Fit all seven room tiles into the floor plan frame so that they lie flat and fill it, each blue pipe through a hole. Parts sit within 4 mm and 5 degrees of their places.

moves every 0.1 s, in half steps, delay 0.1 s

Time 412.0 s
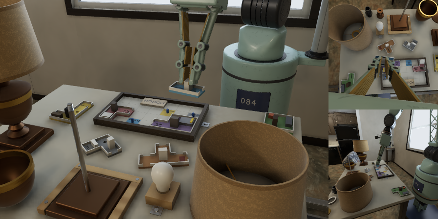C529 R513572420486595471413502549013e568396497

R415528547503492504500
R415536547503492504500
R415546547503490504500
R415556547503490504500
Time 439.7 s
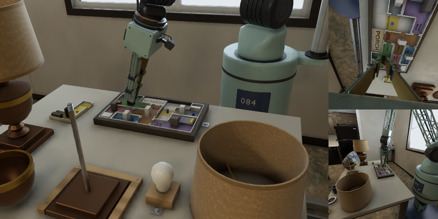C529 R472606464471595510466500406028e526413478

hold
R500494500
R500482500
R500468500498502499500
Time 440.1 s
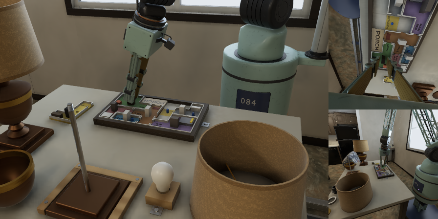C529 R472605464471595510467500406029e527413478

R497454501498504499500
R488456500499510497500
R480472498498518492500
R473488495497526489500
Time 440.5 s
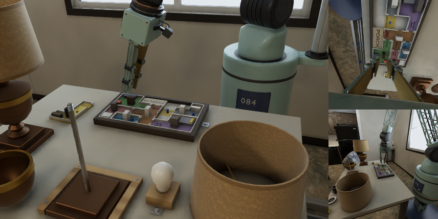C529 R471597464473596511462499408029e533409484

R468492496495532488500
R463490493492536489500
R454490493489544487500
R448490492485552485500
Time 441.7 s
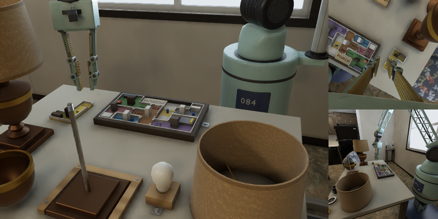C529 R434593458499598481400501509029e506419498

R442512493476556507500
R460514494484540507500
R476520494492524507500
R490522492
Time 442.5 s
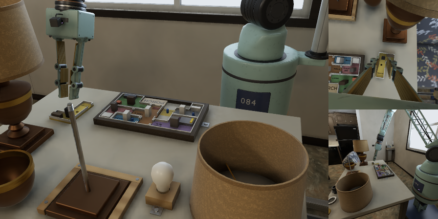C529 R424598455488595470408500540029e500422500

R500512496499500502500
R498528492
R495540488
R494538490
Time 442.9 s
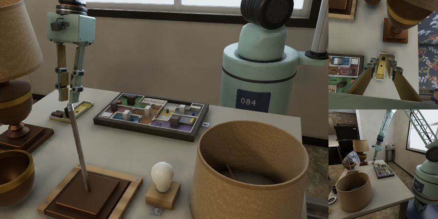C529 R424602454487595470408500540029e499424499

R494532490
R495522493500500500472
R497510496
R500504500
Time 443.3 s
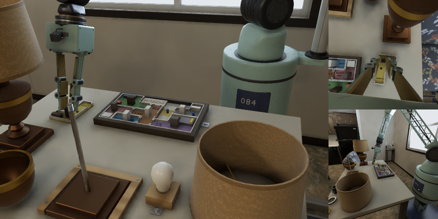C529 R423608452487595470408500539023e494428496

hold
R500498500
R500490500
R500478500
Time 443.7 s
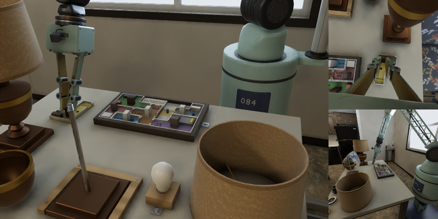C529 R423608452487595470408500540016e493428496

R504458500500504500500
R509446500499508497500
R522450501499522490500
R533468502498536483500
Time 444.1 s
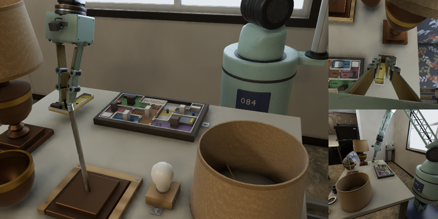C529 R424599452487595470410501544016e499423498

R543478501498548478500
R550480500497554476500
R555484500500556475500
R554486502501556473500
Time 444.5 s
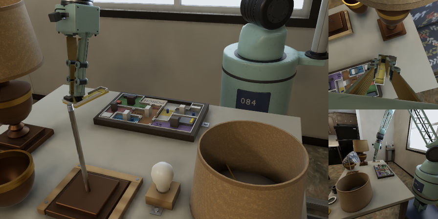C529 R435594453491596473437515576016e508417498

R552486501503556474500
R553488504505558475500
R554490502505558478500
R554490502505558478500
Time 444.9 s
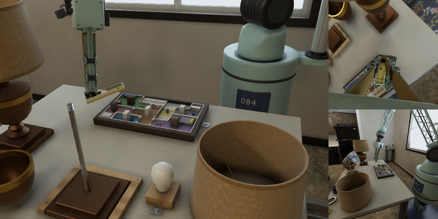C529 R444591454496597478471520594016e513415498

R554490502507558479500
R554494502509558480500
R554494502511558481500
R552494501512556482500
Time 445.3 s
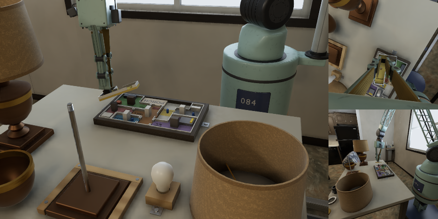C529 R456590454501599483515516598016e519412496

R552496501511556483500
R554500502513558484500
R554498502514558487500
R552500501516556488500
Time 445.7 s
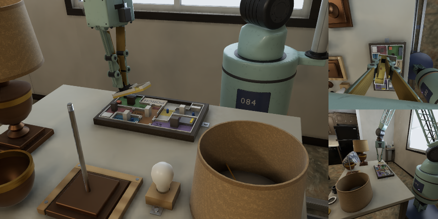C529 R467589455505599491554505584016e524410494

R554500502517556489500
R554502502519556490500
R554504502520556493500
R552506501521554495500
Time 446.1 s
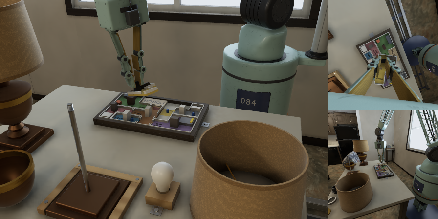C529 R479589456510600502586491551016e529409489

R552506501522554498500
R554508502523552499500
R554510502522552501500
R554512502523552504500
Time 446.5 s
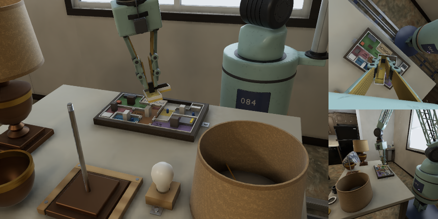C529 R489591456511599512597487518016e532409485

R554512502524552506500
R552512501525548509500
R549512502524544511500
R538518502519534511500
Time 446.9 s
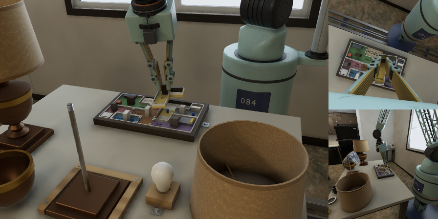C529 R501594457511596526597495477016e535410475

R524528502512522507500
R511530501506512501500
R504526500
R500516500
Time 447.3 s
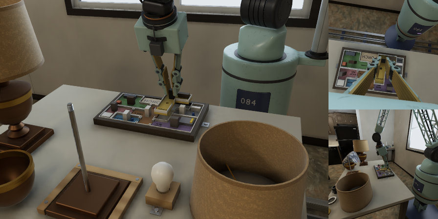C529 R504599457511594531594500466016e534413469

R500508500
hold
hold
R500500500
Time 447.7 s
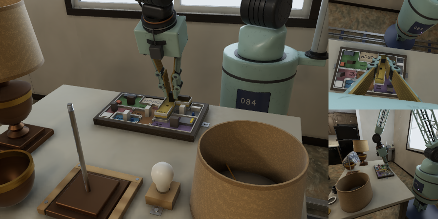C529 R504600457511594531594500466016e532415468

R500506500497500501500
R500516500
R500522500
R500518500
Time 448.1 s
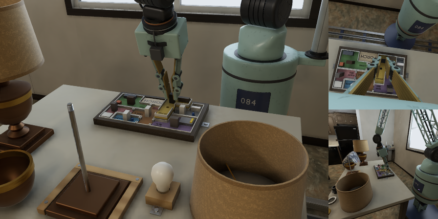C529 R504603457511595530594500466016e531415468

R499512502
R497510501
R498508499
R500504500
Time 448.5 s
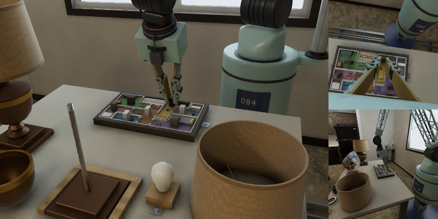C529 R504605457511595530594500466016e529417466

hold
hold
R500502500500500500512
hold
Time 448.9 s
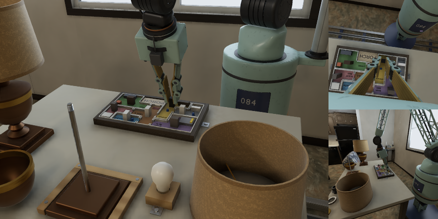C529 R504606457511595530594500466016e529417465

hold
hold
R500494500
R500484500
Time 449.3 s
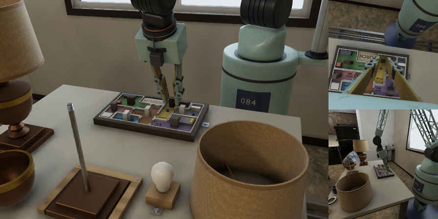C529 R504606457511595530594500466028e529417465

R502464501
R502444501
R506426506500500500540
R513416509500500500540
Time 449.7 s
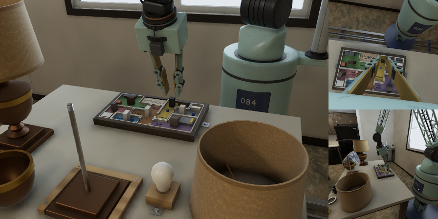C529 R504597458510595530594500466029e533413470

R524418518503500499540
R532426524503500499540
R532448524503500499529
R525470521
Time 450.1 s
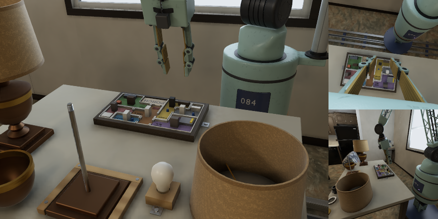C529 R509581462510595529594501467063e547404482

R513490509
R506498506502500496500
R502500501
hold
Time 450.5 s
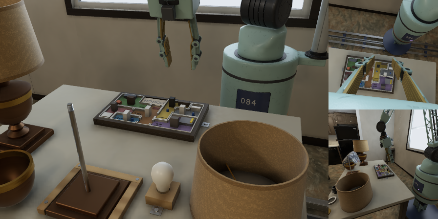C529 R512578464510595530594500467070e552401487

hold
hold
hold
hold
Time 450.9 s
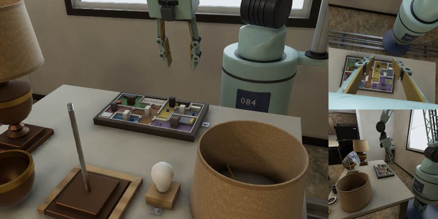C529 R512578464510595530594500467070e551402486

hold
hold
hold
hold
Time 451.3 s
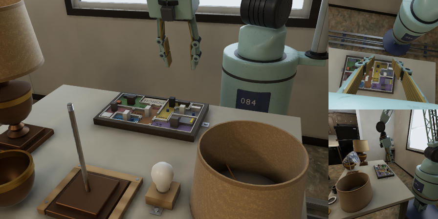C529 R512578464511595530594500467070e551402486

hold
hold
hold
hold
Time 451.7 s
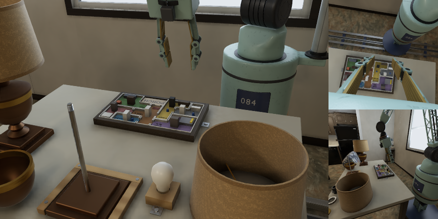C529 R512578464511595530594500467070e551402486

done
